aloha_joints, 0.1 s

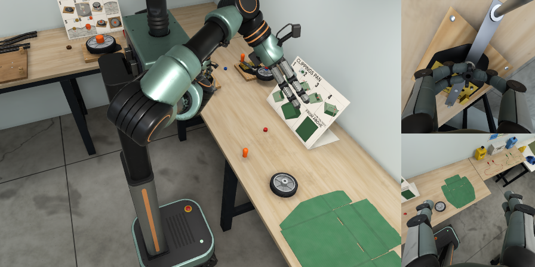R joints 55 138 137 -63 88 -40, 277 -415 1569, 52 -44 -73, -47 -86 19, 126, tips 0 -75 146, 12 74 147, -12 74 147. L joints 11 38 62 38 -78 19, 432 542 910, 0 0 -100, -80 -59 0, 9, tips 0 16 129, 12 -8 130, -12 -13 131. Torso joints 926. Base. Camera -164 -904 2032, 25 65 -71, 93 -37 0
[0.187, 0.660, 1.078, 0.661, -1.367, 0.336, 0.07, 0.000, 0.016, 0.129, 0.012, -0.008, 0.130, -0.012, -0.013, 0.131, 0.963, 2.417, 2.392, -1.101, 1.532, -0.698, 1.00, 0.000, -0.075, 0.146, 0.012, 0.074, 0.147, -0.012, 0.074, 0.147, 0.926, 0.000, 0.000, 0.000]

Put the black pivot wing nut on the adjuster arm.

[0.194, 0.661, 1.067, 0.661, -1.365, -0.111, 0.00, 0.000, 0.001, 0.121, 0.012, -0.002, 0.127, -0.012, 0.002, 0.121, 0.959, 2.429, 2.392, -1.094, 1.521, -0.700, 1.00, 0.000, -0.075, 0.146, 0.012, 0.074, 0.147, -0.012, 0.074, 0.147, 0.926, 0.000, 0.000, 0.000]
